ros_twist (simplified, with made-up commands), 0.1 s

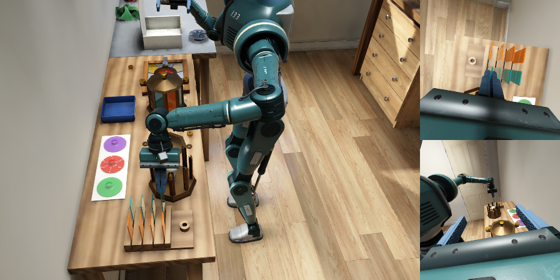R 347 -159 388, 3 100 -7, 100 -2 8, 110. L 386 595 176, 3 38 -92, 100 -6 1, 2. Base. Camera 286 1304 1033, -4 -73 -69, -100 6 0

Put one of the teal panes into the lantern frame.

right_twist: {linear: {x: 0.000, y: 0.000, z: 0.000}, angular: {x: 0.00, y: 0.00, z: 0.00}}
right_gripper: {position: 0.110}
left_twist: {linear: {x: -0.005, y: -0.051, z: 0.195}, angular: {x: 0.04, y: -0.01, z: -0.69}}
left_gripper: {position: 0.004}
cmd_vel: {linear: {x: 0.000, y: 0.000}, angular: {z: 0.00}}
